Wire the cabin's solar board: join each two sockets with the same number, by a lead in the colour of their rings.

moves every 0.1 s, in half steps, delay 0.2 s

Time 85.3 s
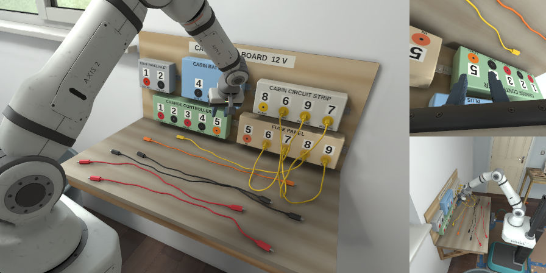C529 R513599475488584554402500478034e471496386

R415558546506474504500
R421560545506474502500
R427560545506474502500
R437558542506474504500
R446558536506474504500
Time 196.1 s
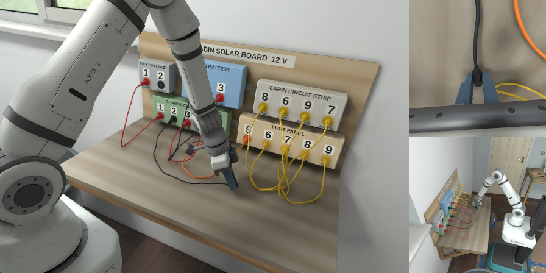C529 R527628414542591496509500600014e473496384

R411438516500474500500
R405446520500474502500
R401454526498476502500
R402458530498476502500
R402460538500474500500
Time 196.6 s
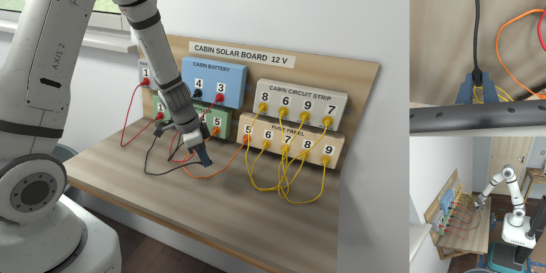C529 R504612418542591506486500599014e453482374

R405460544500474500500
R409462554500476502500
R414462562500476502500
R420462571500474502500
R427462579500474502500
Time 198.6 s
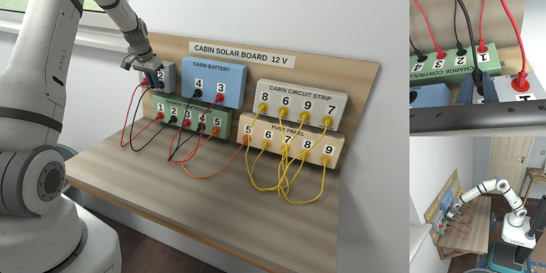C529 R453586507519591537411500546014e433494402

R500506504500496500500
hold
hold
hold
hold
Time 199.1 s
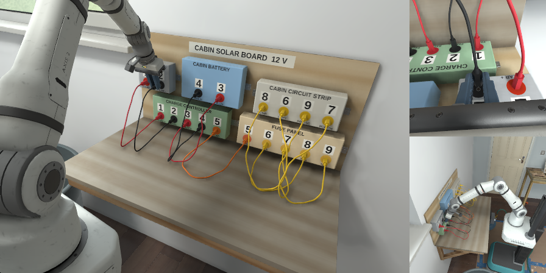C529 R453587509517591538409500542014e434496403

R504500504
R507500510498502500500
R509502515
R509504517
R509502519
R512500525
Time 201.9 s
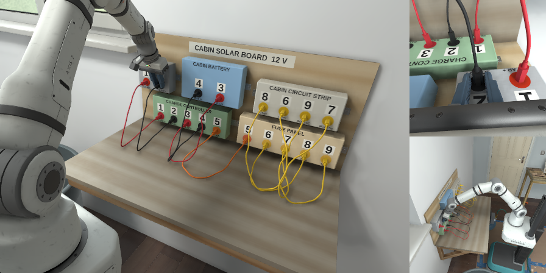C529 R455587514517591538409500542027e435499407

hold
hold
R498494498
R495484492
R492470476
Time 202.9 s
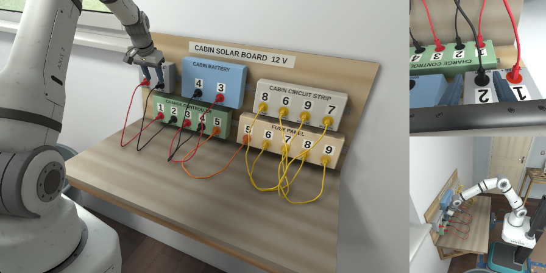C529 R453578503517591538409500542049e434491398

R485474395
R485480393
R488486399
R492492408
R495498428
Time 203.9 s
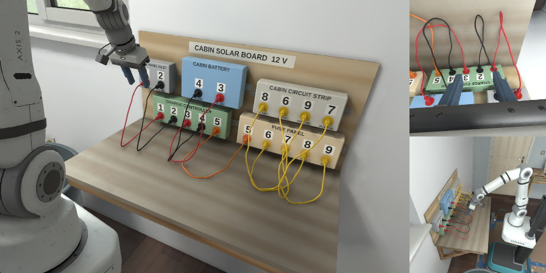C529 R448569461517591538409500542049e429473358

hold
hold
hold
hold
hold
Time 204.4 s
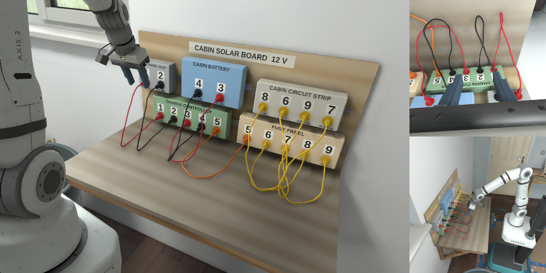C529 R448569461517591538409500542049e429473357

hold
hold
hold
hold
hold
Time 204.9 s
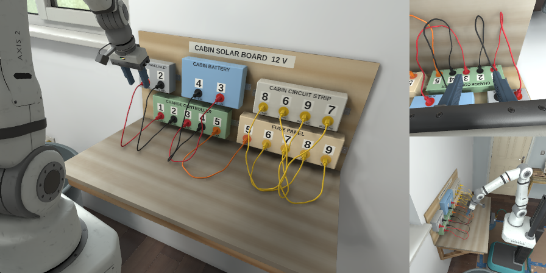C529 R448569461517591538409500542049e429473357

done
